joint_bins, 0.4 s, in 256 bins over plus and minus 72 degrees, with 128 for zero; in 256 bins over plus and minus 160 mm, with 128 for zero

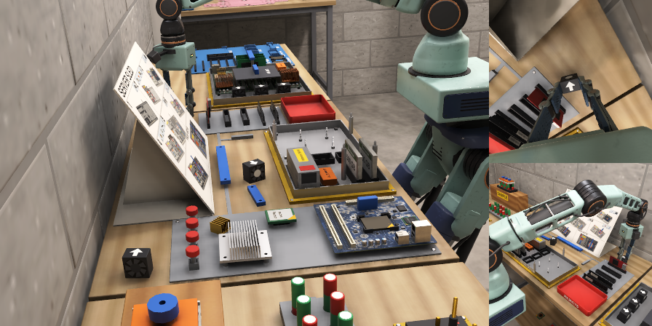R joints 23 65 27 48 -25 72 -68, 689 -147 44, 0 0 -100, 91 -41 0, 39. Torso joints 370. Base. Camera 638 1328 511, -7 -91 -40, -99 10 -6

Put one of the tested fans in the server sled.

128 127 128 128 129 129 130 53 128 128 128 128
